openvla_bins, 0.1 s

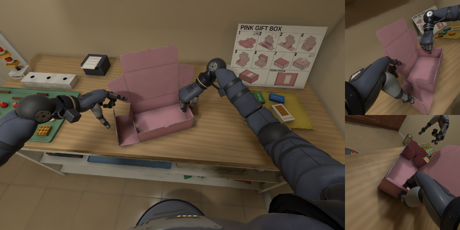R 68 -24 700, -1 60 80, -95 23 -19, 0, tips 15 38 123, 16 56 124, 6 46 60, -10 43 56, -22 42 51. L -207 -13 556, 37 45 81, -39 87 -31, 71, tips 15 12 123, 21 -106 124, 6 -44 75, -12 -69 114, -21 -38 61. Base. Head -8 54. Camera 603, 0 -59 -81

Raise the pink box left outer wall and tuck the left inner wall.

128 128 128 128 128 128 1 128 128 128 128 128 128 128 128 128 128 128 128 128 128 128 126 131 127 128 128 113 189 128 128 128 128 128 128 128 128 128 128 127 129 128 128 128 128 128 128 128 128
